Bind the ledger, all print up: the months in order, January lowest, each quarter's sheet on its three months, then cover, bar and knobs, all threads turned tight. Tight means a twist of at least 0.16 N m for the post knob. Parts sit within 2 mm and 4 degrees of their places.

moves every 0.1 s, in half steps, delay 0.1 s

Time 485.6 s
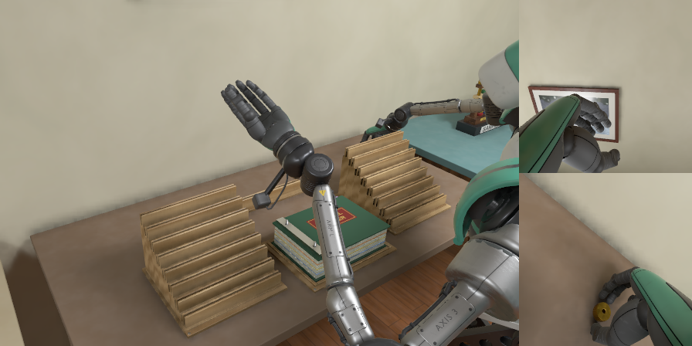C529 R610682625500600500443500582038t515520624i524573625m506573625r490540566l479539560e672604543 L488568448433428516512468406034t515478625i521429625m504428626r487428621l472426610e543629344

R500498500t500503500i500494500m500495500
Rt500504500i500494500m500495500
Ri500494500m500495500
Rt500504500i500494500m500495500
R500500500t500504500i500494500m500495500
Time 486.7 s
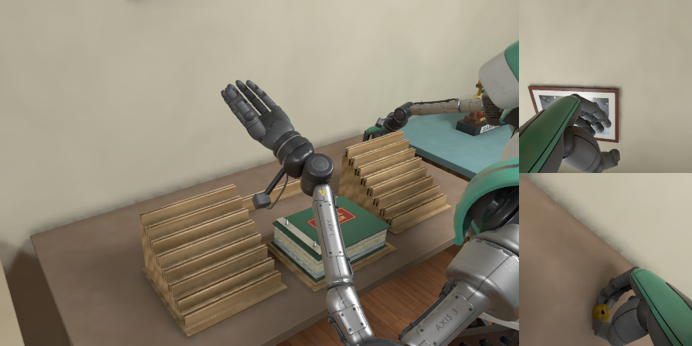C529 R610682625500600500443500582021t515527624i524562626m506563625r490540563l479539557e671605543 L488568448433428516512468406034t515478625i521429625m504428626r487428621l472426610e543629344

Rt501512497
R500496500r500500497l500500498
R500488500
R500470500r500501497l500500498
R500446500
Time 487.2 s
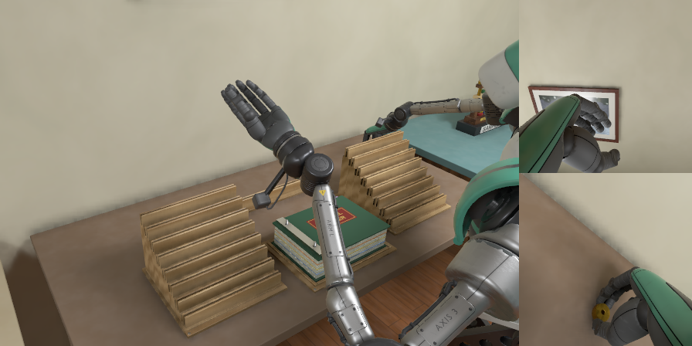C529 R610681625500600500443500582020t515527624i524561626m506563625r490540559l479540554e672604543 L488568448433428516512468406034t515478625i521429625m504428626r487428621l472426610e543629344

R500422500
R500402500r500501499l500501499
R500390500
R500388500
R498388499r499501499l500501499
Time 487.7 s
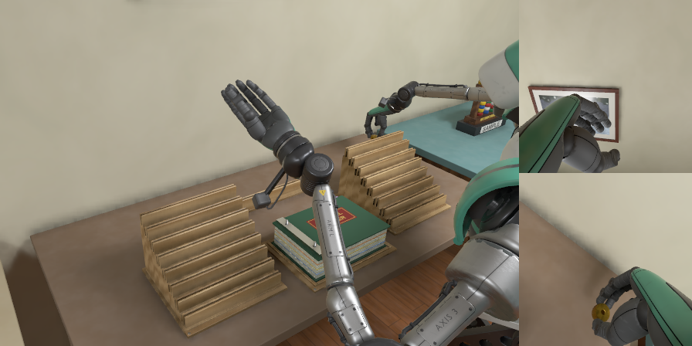C529 R610661625500600500443500582020t515527624i524561626m506563625r490541557l478541552e677598542 L488568448433428516512468406034t515478625i521429625m504428626r487428621l472426610e543629344

R497388497e506472499
R490392487500492500500
R478402467500482500500
R465426442500470500500
R454454423500460500500
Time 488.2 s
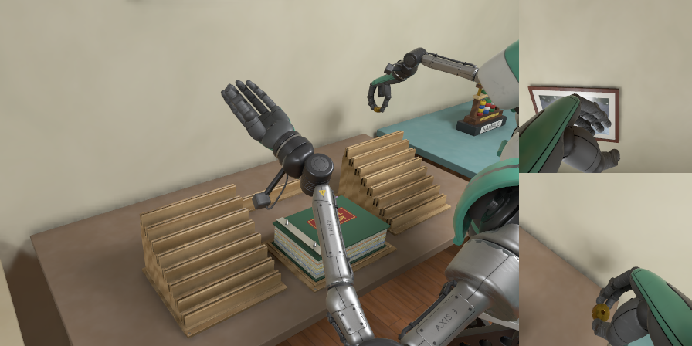C529 R608633622500600501439500579020t515527624i524561626m506563625r490542556l478542551e680593541 L488568448433428516512468406034t515478625i521429625m504428626r487428621l472426610e543629344

R447480410498452499500
R441496405497450500500
R440502404497450500500
R442502403497450500500
R442500403497450500500
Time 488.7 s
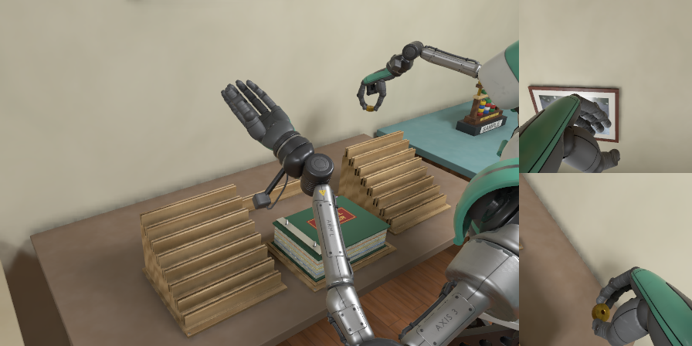C529 R594627600500600501413500549020t515527624i524561626m506563625r490542556l478542551e682592540 L488568448433428516512468406034t515478625i521429625m504428626r487428621l472426610e543629344

R442502403497450500500
R440502404499448502500
R441500405499448502500e471492510
R441500405497450500500e464494509
R441498405499450502500e461498509
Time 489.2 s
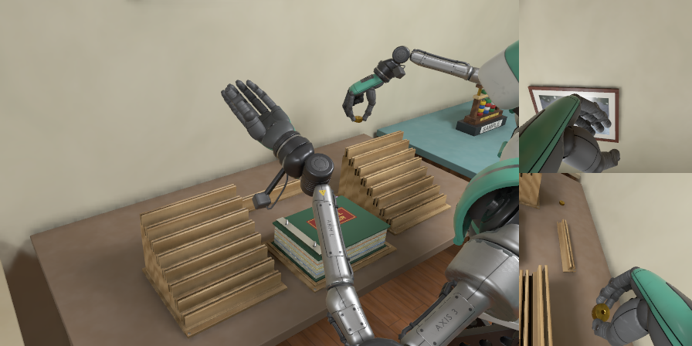C529 R580628576500600501400500506020t515527624i524561626m506563625r490542556l478542551e678592542 L488568448433428516512468406034t515478625i521429625m504428626r487428621l472426610e543629344

R442502403500450500500
R442500403500450500500
R442498403497450500500
R443500406497450500500
R443500406497452500500
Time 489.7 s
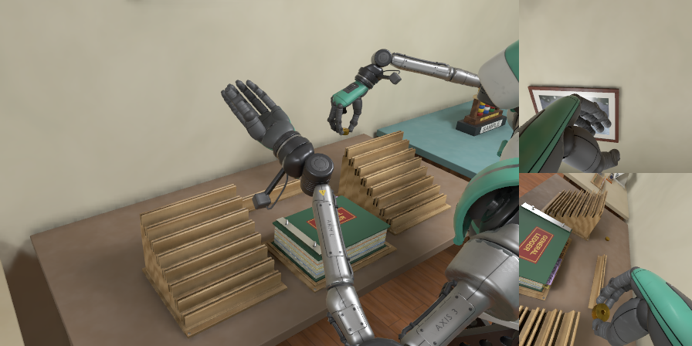C529 R564627551500600501407500462020t515527624i524561626m506563625r490542556l478542551e665593544 L488568448433428516512468406034t515478625i521429625m504428626r487428621l472426610e543629344

R443500406500452500500t502512497r500501499e423498499
R444498405500450500500e417496494
R444498405500450500500e409498487
R441498405499452502500e404502481
R441500405499452502500e405500474
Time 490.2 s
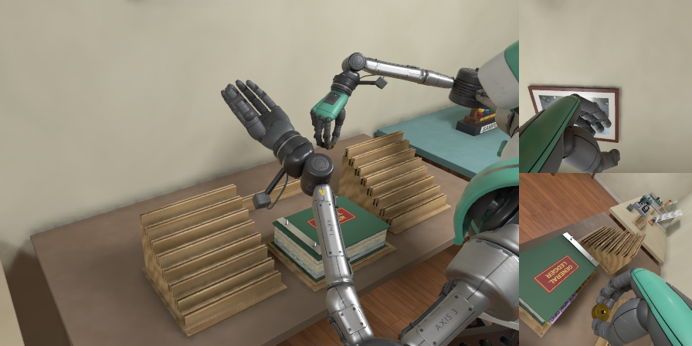C529 R550627527500600501433501426020t516527624i524561626m506563625r490543556l478542551e645593543 L488568448433428516512468406034t515478625i521429625m504428626r487428621l472426610e543629344

R448506413499454502500
R457512426499462502500
R472516449500474500500
R486508476500488500500
hold
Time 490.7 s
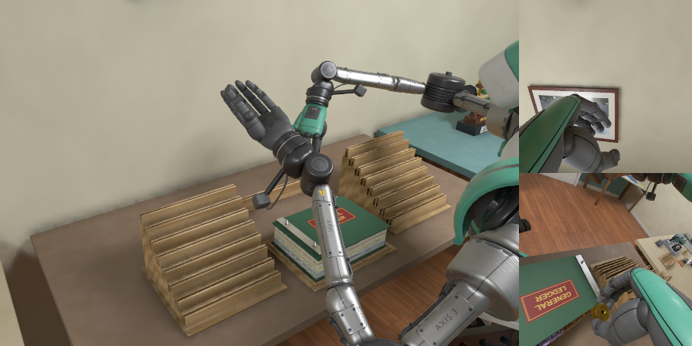C529 R537630507500600500464500407020t516527624i524561626m506563625r490543556l478542551e624594536 L488568448433428516512468406034t515478625i521429625m504428626r487428621l472426610e543629344

hold
hold
hold
hold
B500506497
B501517491
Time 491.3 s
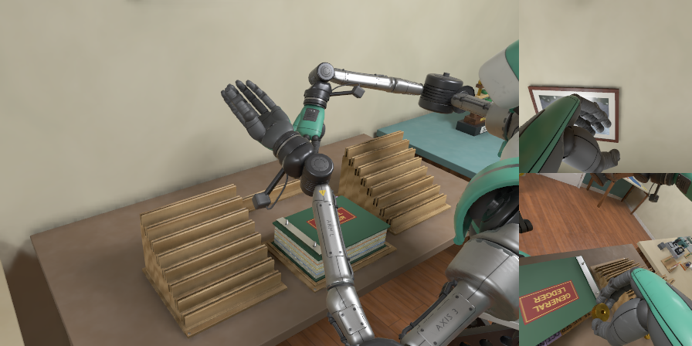C529 R537630506500600500465500406020t516527624i524561626m506563625r490543556l478542551e623594536 L488568448433428516512468406034t515478625i521429625m504428626r487428621l472426610e543629344

B502530485
B502540480
B502549476
B503554473
B504556471
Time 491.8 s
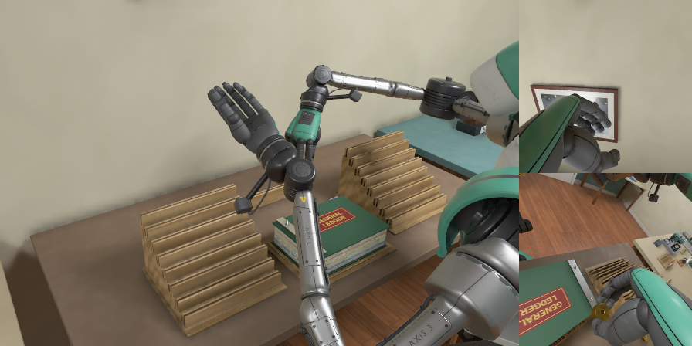C529 R533630500500600500460500408020t516527624i524561626m506563625r490543556l478542551e620594523 L482568445434428519508468406034t515478625i521429625m504428626r487428621l472426610e530629337

B504556472
B503553474
B502546477
B502536481
B501525487
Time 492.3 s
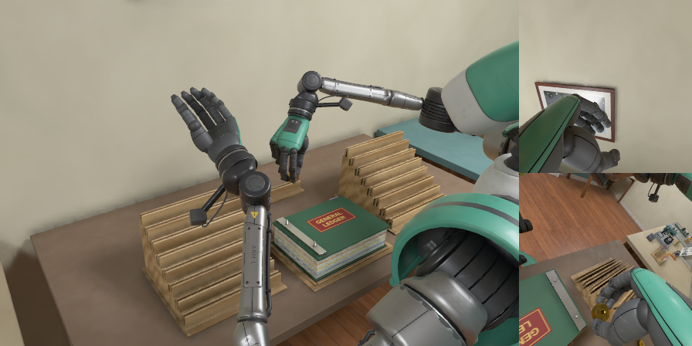C529 R523630486500600500451500413020t516527624i524561626m506563625r490543556l478542551e613594503 L466568436436428526498468405034t515478625i521429625m504428626r487428621l472426610e505629326

B500513494
hold
hold
hold
hold
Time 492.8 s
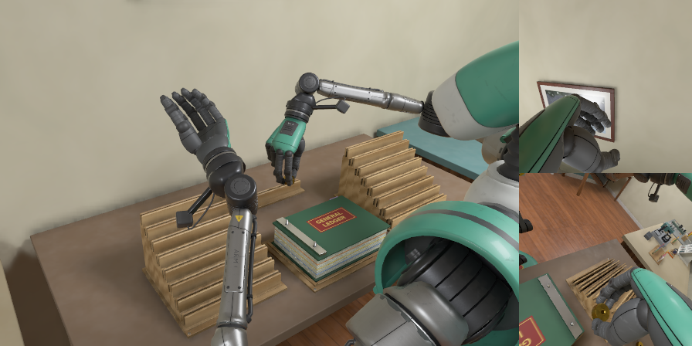C529 R521630484500600500449500414020t516527624i524561626m506563625r490543556l478542551e611594498 L463568435437428527495468405034t515478625i521429625m504428626r487428621l472426610e499629323

hold
hold
hold
hold
hold
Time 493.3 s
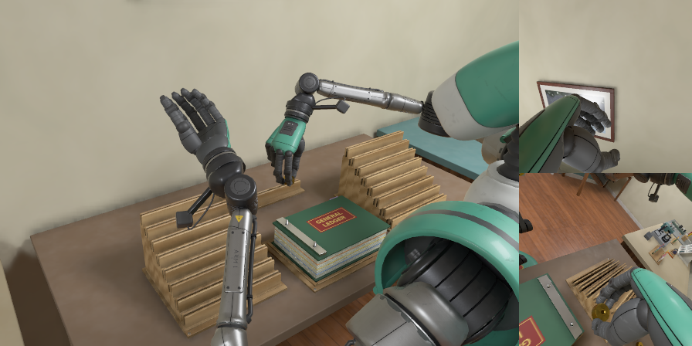C529 R521630484500600500449500414020t516527624i524561626m506563625r490543556l478542551e611594498 L463568435437428527495468405034t515478625i521429625m504428626r487428621l472426610e499629323

hold
R501530498
R501562498t500512497
R502590501
R500596500
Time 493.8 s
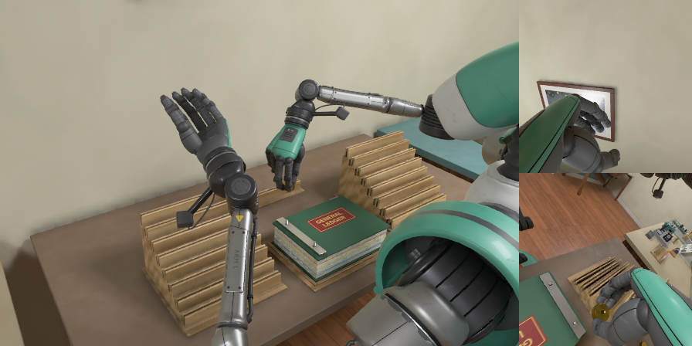C529 R521634484500600500449500414020t516527624i524561626m506563625r490543556l478542551e612597498 L463568435437428527495468405034t515478625i521429625m504428626r487428621l472426610e499629323

R502588501e502532497
R501566498e501520498
R500534500
hold
R500498500
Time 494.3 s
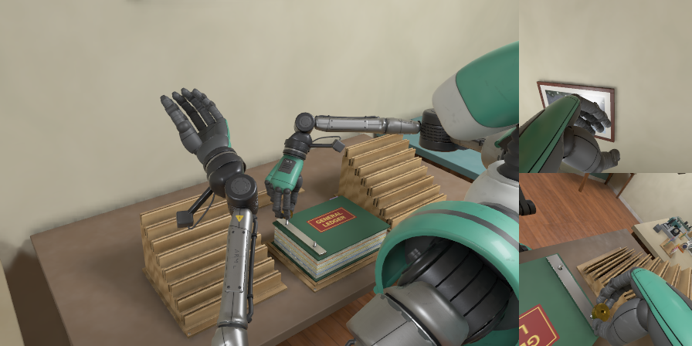C529 R521655484500600500449500414020t516527624i524561626m506563625r490543556l478542551e612605498 L463568435437428527495468405034t515478625i521429625m504428626r487428621l472426610e499629323

hold
hold
R502500501
R502502501
R503506499500498500500
R503508499500494500500
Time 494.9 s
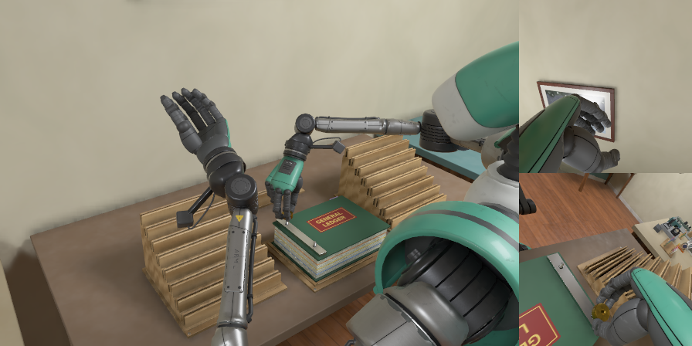C529 R521656484500600500449500414020t516527624i524561626m506563625r490543556l478542551e612605498 L463568435437428527495468405034t515478625i521429625m504428626r487428621l472426610e499629323

R501508498500484500500
R500506500500476500500
R500506500500470500500
R500504500500468500500
R500504500500468500500
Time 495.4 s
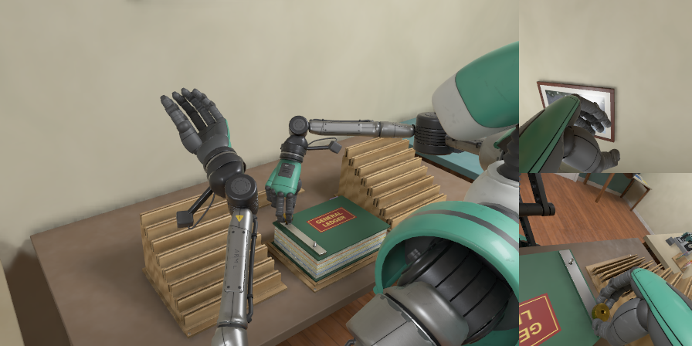C529 R521658484500600500466500406020t516527624i524561626m506563625r490543556l478542551e608606496 L463568435437428527495468405034t515478625i521429625m504428626r487428621l472426610e499629323

R500502500500472500500
R501502498500482500500
hold
hold
R500498500
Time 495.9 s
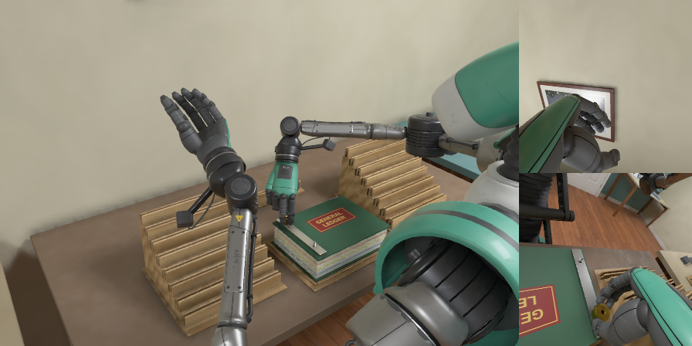C529 R521659484500600500482500402020t516527624i524561626m506563625r490543556l478542551e603607493 L463568435437428527495468405034t515478625i521429625m504428626r487428621l472426610e499629323

hold
R500502500
R500506500
R500506500
hold
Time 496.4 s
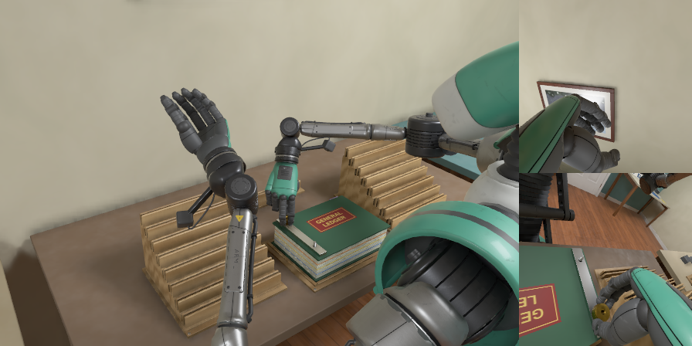C529 R521659484500600500482500402020t515527624i524561626m506563625r490543556l478542551e603607493 L463568435437428527495468405034t515478625i521429625m504428626r487428621l472426610e499629323

hold
R500504500
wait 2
R502502501500512500500t502515496m499493497
R502498504500528500500t502518495i498491498m499492497e531496515
R502498504500548500500m500491497
R501500503500564500500i498491497
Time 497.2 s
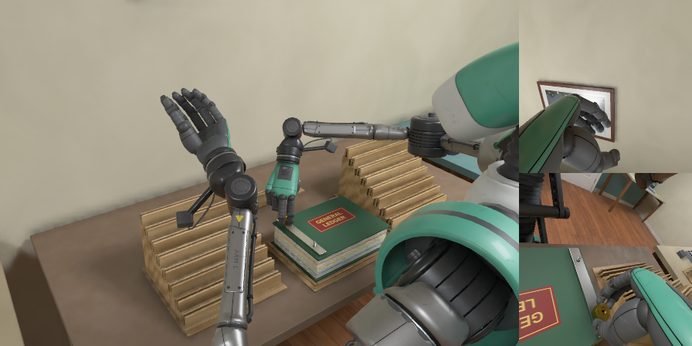C529 R521659484500600500473500404020t515528624i524561626m506563625r490543556l478542551e605607495 L463568435437428527495468405034t515478625i521429625m504428626r487428621l472426610e499629323

R501500503500586500500i498490496m500490496e579492526
R502500504500604500500
R502500504500604500500
R502500504500596500500
R503500502500590500500
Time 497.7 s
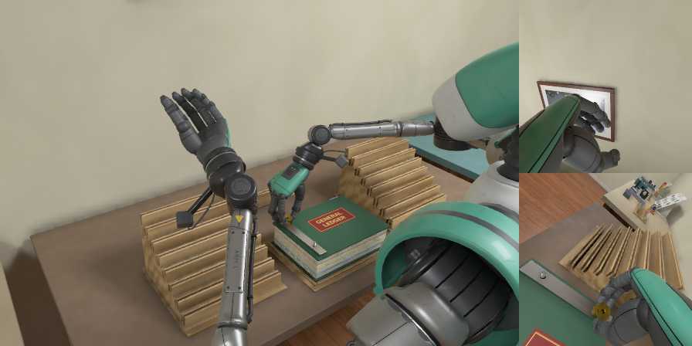C529 R521659484500600500415501447019t516528624i524562626m506563626r490543556l478542551e623604500 L463568435437428527495468405034t515478625i521429625m504428626r487428621l472426610e499629323

R503500502502590501500
R503500502502590501500
R503500502500596500500
R503500502500604500500
R503500502503612499500
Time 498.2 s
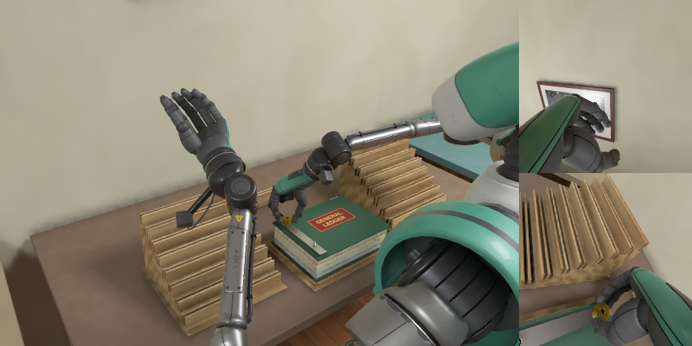C529 R521659484500600500403500524019t516529624i524563626m506563626r490543556l478542551e626601501 L463568435437428527495468405034t515478625i521429625m504428626r487428621l472426610e499629323

R502500501503614499500
R502500501501616498500e407512473
R502498501501616498500
R502498501504616498500
R503500499502614497500e408500452
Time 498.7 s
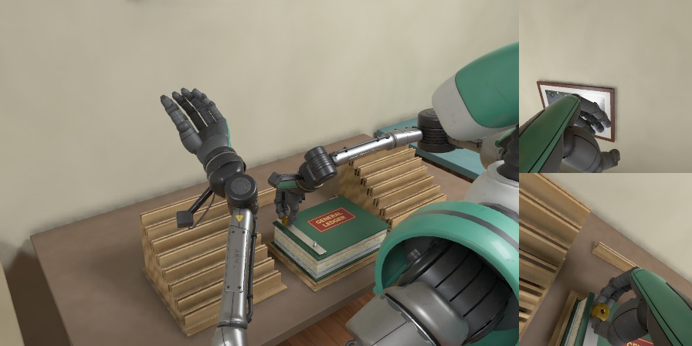C529 R521659484499600499468501595019t517528624i524562626m506563625r490543556l478542551e608605496 L463568435437428527495468405034t515478625i521429625m504428626r487428621l472426610e499629324

R503500499501614498500e412466452
R503498499501612498500t499517495m500491496e417448451
R503498499501612498500e428450448
R503498499501612498500e435456445
R502496501501582498500e456472459
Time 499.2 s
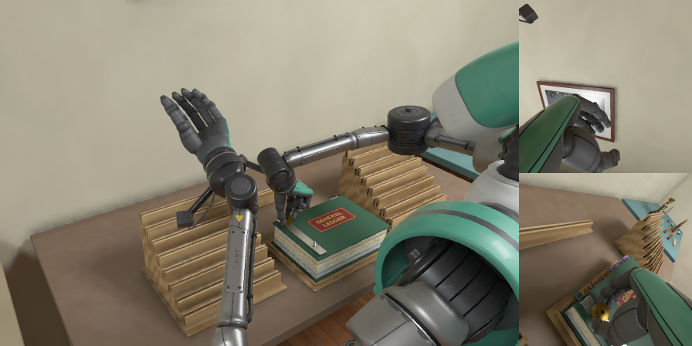C529 R521659484500600500563500577019t517528624i524562626m507562625r490543556l478542551e586598483 L463568435437428527495468405034t515478625i521429625m504428626r487428621l472426610e499629324

R502496501501538498500
R503498499500508500500
hold
Rt500516496i499492498m499492497
R500498500t500507498i500496499m500497498
